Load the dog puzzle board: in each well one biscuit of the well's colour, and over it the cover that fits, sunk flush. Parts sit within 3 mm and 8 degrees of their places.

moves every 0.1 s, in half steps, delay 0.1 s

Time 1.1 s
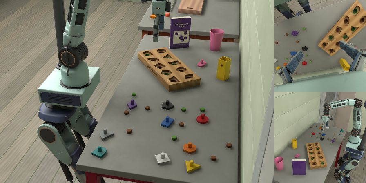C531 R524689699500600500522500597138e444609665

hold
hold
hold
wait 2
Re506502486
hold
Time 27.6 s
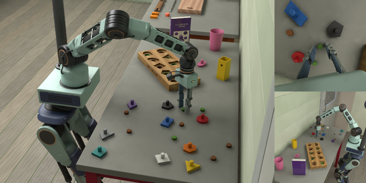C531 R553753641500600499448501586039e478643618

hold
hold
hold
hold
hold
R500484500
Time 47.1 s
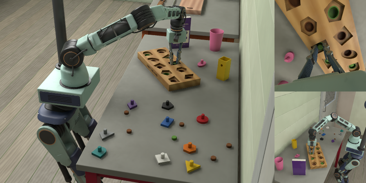C531 R551747745500600500401500483021e504657674

hold
hold
hold
R500500500500500500505
hold
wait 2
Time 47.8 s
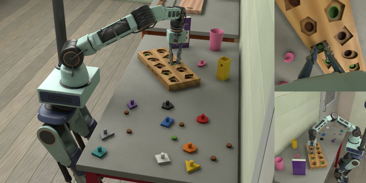C531 R551747745500600500401500483027e505657674

hold
hold
R498486499
R493472491500502500500e494486487
R480466464500508500500e485470461
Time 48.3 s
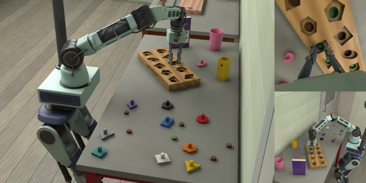C531 R551746745500600500401500483027e504656673

R464470435500516500512e474452437
R450482410499524502500
R443494399499530502500
R441500398499536504500
R439500399497538505500e443450429
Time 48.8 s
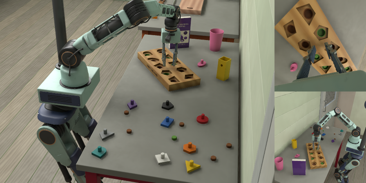C531 R541740727500600499400500501039e496643657

R440500396497540505500
R443502398497542505500
R441500400497542505500
R441500398497542503500e421456462
R440500396497544503500e418460467
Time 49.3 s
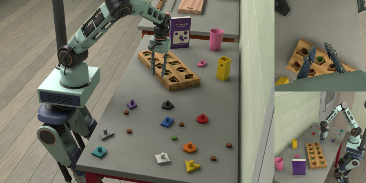C531 R524740699497600499408498538039e477629640

R441500400495544505500e418462479
R443500399495544504500e416464490
R443500399495542504500
R444500395495540504500
R450500393497540503500
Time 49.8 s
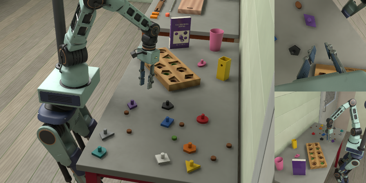C531 R508740671494600497431498572039e453618635

R450500393497538503500e432482508
R447502396495534504500e439484513
R443502408494528502500e448486521
R445504422496522501500e456488522
R458510447496514501500
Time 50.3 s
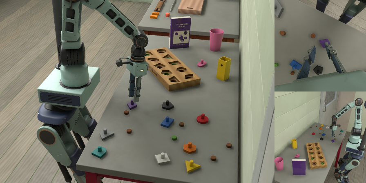C531 R493741643492600497459499591039e434612638

R476514471497508503500
R491510488499504502500
hold
hold
R500498500
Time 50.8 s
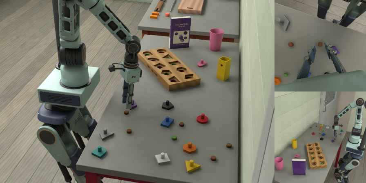C531 R487743635491600497466500594039e431612639

hold
hold
R500514500
R500528500
R500536500
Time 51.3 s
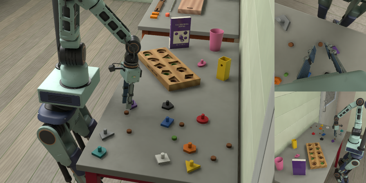C531 R487744635490599496466500594039e431612638

R500536500498500499500
R500528500
R500518500
R500510500
R500504500
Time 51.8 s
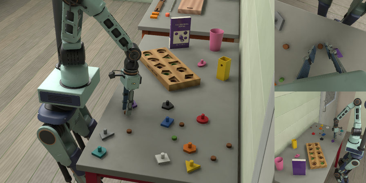C531 R487752635491599496466501594039e437615632

hold
hold
R500500500500500500481
hold
hold
hold
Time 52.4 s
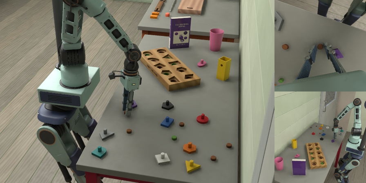C531 R487753635491599496466501594027e438615632

hold
hold
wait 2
R500484500
R502464501
R512440515500498500500e469480544
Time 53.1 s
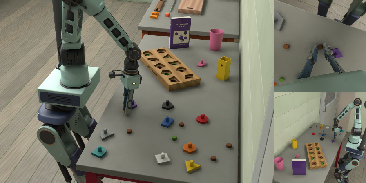C531 R487750635491599496466501594021e437615633

R527430532500494500500
R546446562501488502500
R558474592502482501500
R556492611502478499500
R540498616500478500500
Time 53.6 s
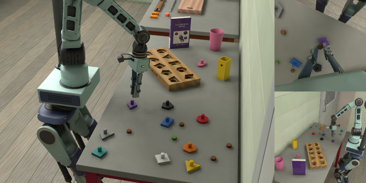C531 R498738651491599495456501590021e436611642

R519500621500476500500
R505502623502474499500e548510510
R503502624502472499500e557514509
R512500619502472499500e570520514
R524500618502472501500
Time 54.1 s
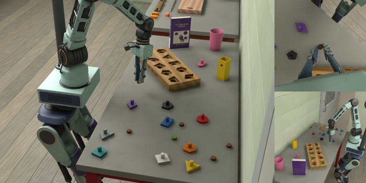C531 R502738684493599492435502576021e452614644

R531500620502472501500
R533500621502470499500
R533500621502470499500
R533500620502472499500e579548555
R535500621504474499500e573552563
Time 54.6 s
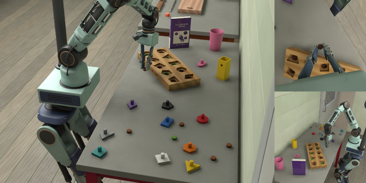C531 R511738717494599490417500556021e476624655

R535500621504476499500e562552574
R533500620501478498500e551552581
R531502612501480498500
R528504600502484499500
R520512567502490499500
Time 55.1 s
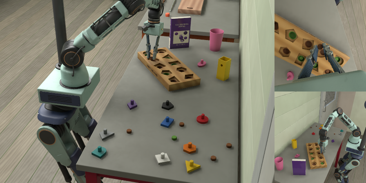C531 R520738749496599490407500538021e492639676

R513516538501494498500
R506512513
hold
R500500500502500499500
hold
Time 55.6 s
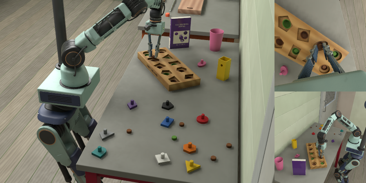C531 R522741756497599490406501534021e495645685

R500500500
R500508500502500499500
R502516499
R502520499
R500520500
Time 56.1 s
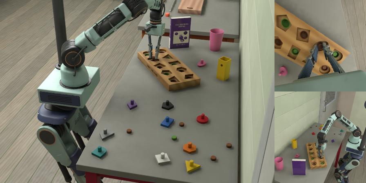C531 R522743756497600491406500534021e496645684

R500518500
R502514499
R500508500
R500504500
hold
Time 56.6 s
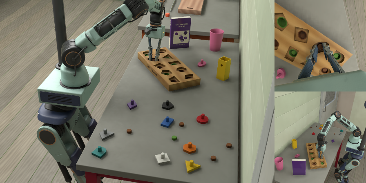C531 R522747756497600491406500534021e497647685

hold
hold
R500500500500500500505
hold
hold
hold
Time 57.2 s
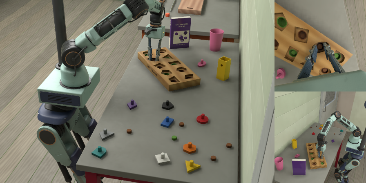C531 R523747756497600491406500534026e497647685

hold
hold
R500486500
R498474501e498494492
R496478501504500505500
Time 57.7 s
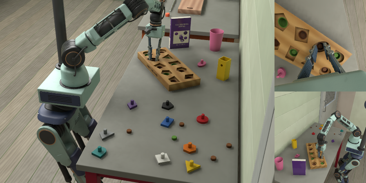C531 R522745756497600491406500534026e496647685

R492490502507500511536
R485494504512502515500
R477492508515502519500
R475492507517502522500
R477496508517502522500
